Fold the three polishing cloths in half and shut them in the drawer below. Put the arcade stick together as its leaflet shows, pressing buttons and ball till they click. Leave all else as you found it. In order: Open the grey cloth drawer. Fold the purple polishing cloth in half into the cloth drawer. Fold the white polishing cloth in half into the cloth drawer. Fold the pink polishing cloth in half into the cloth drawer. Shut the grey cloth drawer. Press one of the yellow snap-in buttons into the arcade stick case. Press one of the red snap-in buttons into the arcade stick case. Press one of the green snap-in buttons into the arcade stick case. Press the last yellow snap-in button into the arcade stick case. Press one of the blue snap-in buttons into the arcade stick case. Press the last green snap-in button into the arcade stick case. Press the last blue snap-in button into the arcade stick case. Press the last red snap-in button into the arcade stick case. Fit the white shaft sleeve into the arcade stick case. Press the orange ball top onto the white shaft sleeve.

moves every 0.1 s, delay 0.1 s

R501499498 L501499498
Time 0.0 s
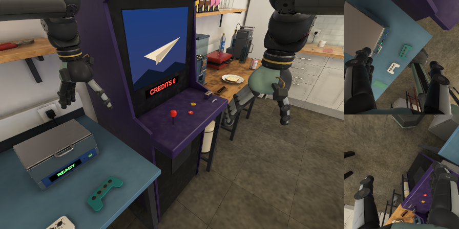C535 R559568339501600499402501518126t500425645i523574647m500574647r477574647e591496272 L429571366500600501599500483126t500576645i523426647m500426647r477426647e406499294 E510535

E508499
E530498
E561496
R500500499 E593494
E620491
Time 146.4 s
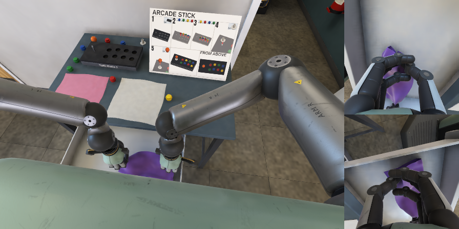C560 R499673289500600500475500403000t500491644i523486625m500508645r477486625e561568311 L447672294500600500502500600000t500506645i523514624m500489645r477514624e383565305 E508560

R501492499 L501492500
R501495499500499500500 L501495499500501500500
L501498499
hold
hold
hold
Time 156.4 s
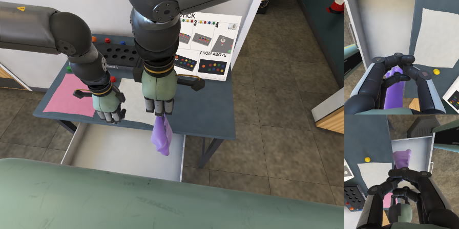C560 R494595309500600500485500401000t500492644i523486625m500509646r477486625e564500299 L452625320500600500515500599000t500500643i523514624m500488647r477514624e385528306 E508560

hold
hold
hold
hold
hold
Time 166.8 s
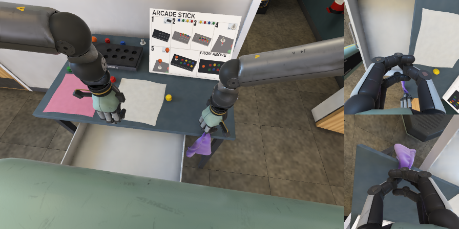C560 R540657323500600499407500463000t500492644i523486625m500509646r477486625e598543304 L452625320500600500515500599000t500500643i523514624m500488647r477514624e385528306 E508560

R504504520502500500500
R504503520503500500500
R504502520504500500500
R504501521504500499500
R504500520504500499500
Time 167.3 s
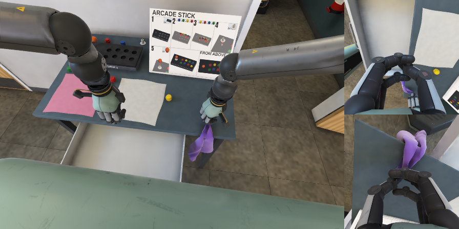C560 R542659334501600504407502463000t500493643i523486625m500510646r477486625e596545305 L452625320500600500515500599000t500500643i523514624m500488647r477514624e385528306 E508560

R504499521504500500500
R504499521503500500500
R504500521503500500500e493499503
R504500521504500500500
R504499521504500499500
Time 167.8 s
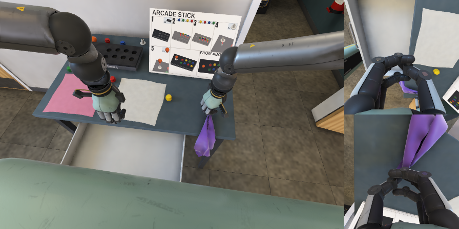C560 R544660347501600510407505463000t500493643i523486625m500510646r477486625e594545306 L452625320500600500515500599000t500500643i523514624m500488647r477514624e385528306 E508560

R503499519503500499500
R503500511
R502499503
R501499499501500500500
hold
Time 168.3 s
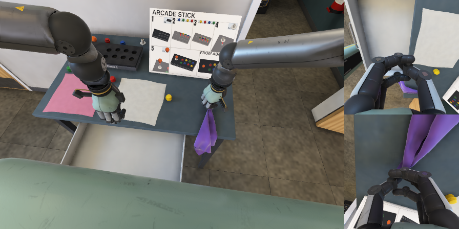C560 R545660354502599513407507464000t500493643i523486625m500510646r477486625e592545307 L452625320500600500515500599000t500500643i523514624m500488647r477514624e385528306 E508560

hold
hold
R502499508502500500500
R504500518503500500500
R504500521503500500500
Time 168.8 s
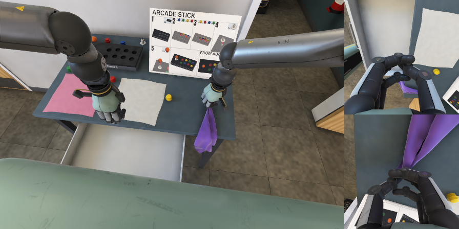C560 R546660356502599515407508464000t500493643i523486625m500510646r477486625e592545307 L452625320500600500515500599000t500500643i523514624m500488647r477514624e385528306 E508560

R504499521503500500500
R504499521504500499500
R504500520504500499500
R504500520503500500500
R504499520503500500500
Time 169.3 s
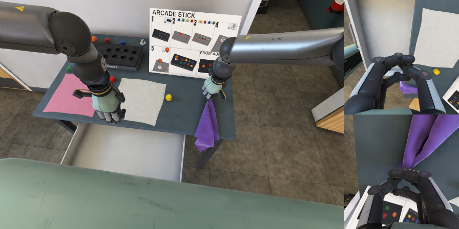C560 R548660369503598521407511464000t500493643i523486625m500510646r477486625e588547308 L452625320500600500515500599000t500500643i523514624m500488647r477514624e385528306 E508560

R504499520504500500500e494510503
R504500520504500499500e493512502
R504500518504500499500e492508502
R503499517503500500500
R503499515503500500500
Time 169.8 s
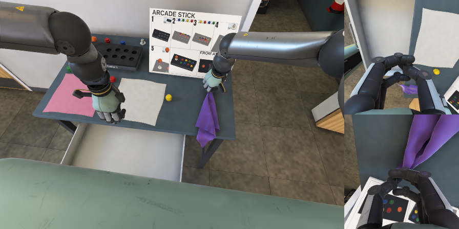C560 R550660380504596527407514465000t500493643i523486625m500510646r477486625e585551309 L452625320500600500515500599000t500500643i523514624m500488647r477514624e385528306 E508560

R503500513
R503499511502500500500
R503499509502501500500
R503499507502500500500
R502499504
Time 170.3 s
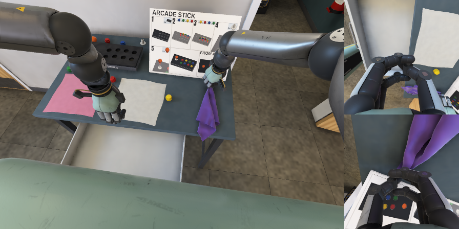C560 R551661387504595530407515466000t500493643i523486625m500510646r477486625e582553310 L452625320500600500515500599000t500500643i523514624m500488647r477514624e385528306 E508560

R501499502501500499500
hold
hold
hold
hold
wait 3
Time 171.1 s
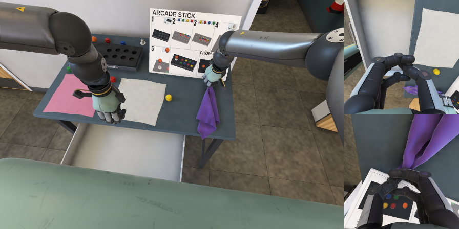C560 R551661388505595531407516466000t500493643i523486625m500510646r477486625e580553310 L452625320500600500515500599000t500500643i523514624m500488647r477514624e385528306 E508560

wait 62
L505500499500500499500
L510502499
L514503500500500498500
L517504500500500498500
L520504500500500498500
L523505501500500497500
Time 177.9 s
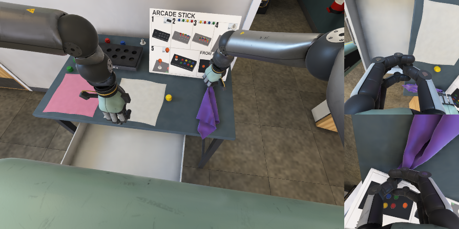C560 R551661388505595531407516466000t500493643i523486625m500510646r477486625e580553310 L457627320503600500515500599000t500500643i523514624m500488647r477514624e388529309 E508560

L525506501500500496500
L527507500499500496500
L531508501499500496500
L534509501500500495500e521505514
L537510501500500494500
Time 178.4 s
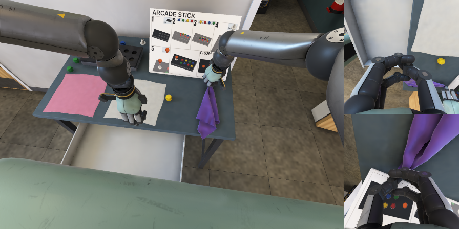C560 R551661388505595531407516466000t500493643i523486625m500510646r477486625e581553310 L474631321510599498515500599000t500500643i523514624m500488647r477514624e400532318 E508560

L538510502500500494500
L539510502499500494500
L540511502499500494500
L540511501500500494500
L541511501500500494500e528512511
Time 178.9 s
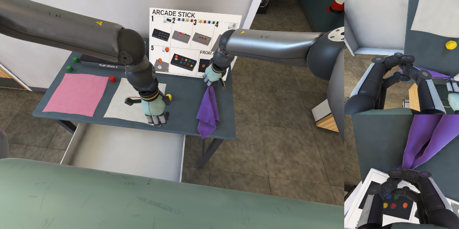C560 R551660388505595531407516466000t500493643i523486625m500510646r477486625e581553310 L495637323521598496515500599000t500500643i523514624m500488647r477514624e413539325 E508560

L541511502500500494500
L540511502500500494500
L538511502499499494500
L537512502499499495500
L535514503500500496500
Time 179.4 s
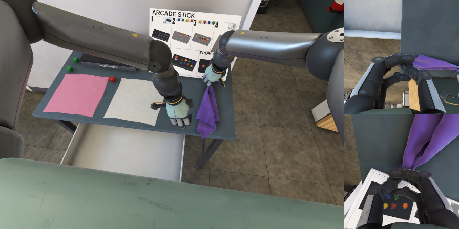C560 R551661388505595531407516466000t500493643i523486625m500510646r477486625e580553310 L515643324530595495515500599000t500500643i523514624m500488647r477514624e425545329 E508560

L530515504501500497500
L526516504
L521517504e524511501
L517517504
L512517503
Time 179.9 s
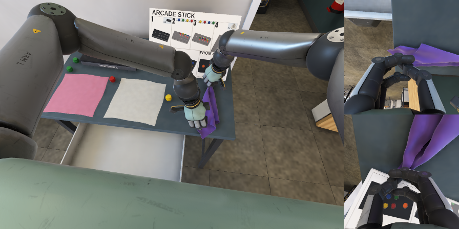C560 R551660388505595531407516466000t500493643i523486625m500510646r477486625e580553310 L531652326534594495515500599000t500500643i523514624m500488647r477514624e439553330 E508560

L507516501
L503515500
L500513500
L499511499
L499508499
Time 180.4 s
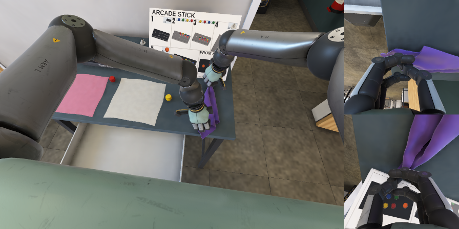C560 R551660388505595531407516466000t500493643i523486625m500510646r477486625e580553310 L535661327534594495515500599000t500500643i523514624m500488647r477514624e444559329 E508560

L500505499
hold
hold
hold
hold
hold
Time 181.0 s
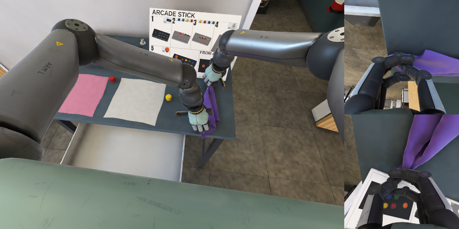C560 R551660388505595531407516466000t500493643i523486625m500510646r477486625e580553310 L535663328534594495515500599000t500500642i523514624m500488646r477514624e445560329 E508560

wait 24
L503501499
L507501499
L511501499
L511501499500500500500
L511501498
L511501498
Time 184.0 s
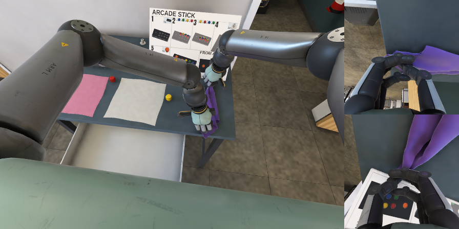C560 R551660388505595531407516466000t500493643i523486625m500510646r477486625e580553310 L539663328534594495515500599000t500500642i523514624m500488646r477514624e449561329 E508560

L511501498
L512501498
L512501498
L512501498
L512501498
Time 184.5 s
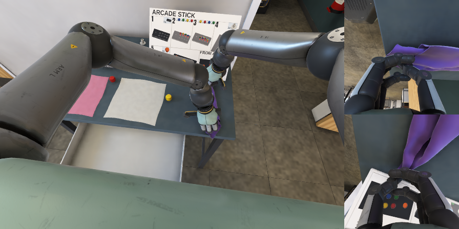C560 R551660388505595531407516466000t500493643i523486625m500510646r477486625e580553310 L544663327534594495515500599000t500500642i523514624m500488646r477514624e453562328 E508560

L511501498
L511501498
L511501498
L511500498
L511500498
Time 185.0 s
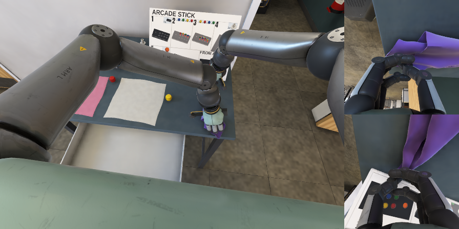C560 R551660388505595531407516466000t500493643i523486625m500510646r477486625e580553310 L551663327534594495515500599000t500500642i523514624m500488646r477514624e460562327 E508560

L510501499e512499497
L510500499
L506500499
hold
hold
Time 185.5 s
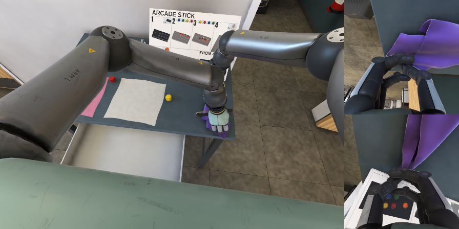C560 R551661388505595531407516466000t500493643i523486625m500510646r477486625e580553310 L555663327534594495515500599000t500500642i523514624m500488646r477514624e464562326 E508560

hold
hold
L503500499
L507500500
L509500500
L509500500
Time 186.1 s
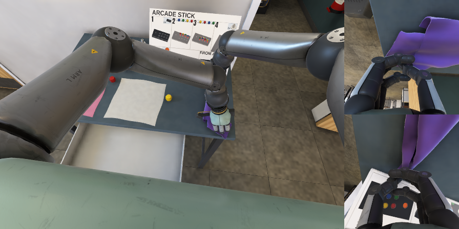C560 R551661388505595531407516466000t500493643i523486625m500510646r477486625e580553310 L557663327534594495515500599000t500500642i523514624m500487646r477514624e465562326 E508560

L509500500
L509500500
L509500500
L509500500
L509500500
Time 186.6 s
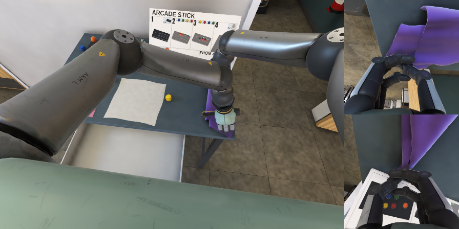C560 R551661388505595531407516466000t500493643i523486625m500510646r477486625e580553310 L562663327534594495515500599000t500500642i523514624m500487646r477514624e470563324 E508560

L508500500
L505500499
hold
hold
hold
hold
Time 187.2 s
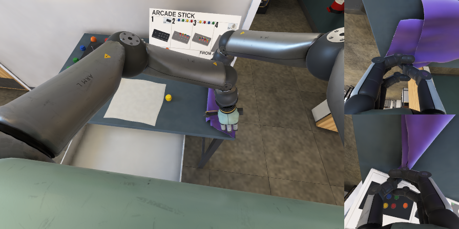C560 R551661388505595531407516466000t500493643i523486625m500510646r477486625e580553310 L565663328534594495515500599000t500500642i523514624m500487646r477514624e473563323 E508560

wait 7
R504499498 L502500499
R508499497 L504500499
R510499497 L505501499
R510499498 L505500499
R509499498 L505500499
R509499497 L505500499
